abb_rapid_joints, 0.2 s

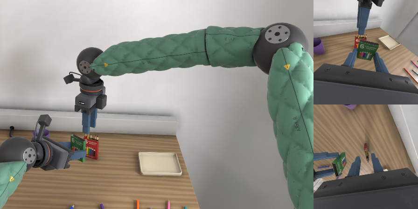R joints -44 138 27 85 -53 69 -4, 859 -479 114, 0 0 -100, 36 -93 0, 32. L joints 71 4 -67 80 -91 43 157, 818 -387 92, 8 -91 -40, -100 -9 0, 48. Torso joints 463. Camera 180 185 697, 49 -74 -46, -79 -60 13
T_ROB_R: MoveAbsJ [-44.3,138.4,27.3,84.6,-52.6,68.9,-3.6], vmax, fine, tool0;
T_ROB_R: g_MoveTo 31.8;
T_ROB_L: MoveAbsJ [71.4,4.0,-67.2,80.3,-91.3,42.7,157.1], vmax, fine, tool0;
T_ROB_L: g_MoveTo 48.5;
Set_torso [463.0];

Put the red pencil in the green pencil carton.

T_ROB_L: MoveAbsJ [71.3,4.1,-67.2,80.7,-92.0,42.2,157.6], vmax, fine, tool0;
T_ROB_L: g_MoveTo 45.0;
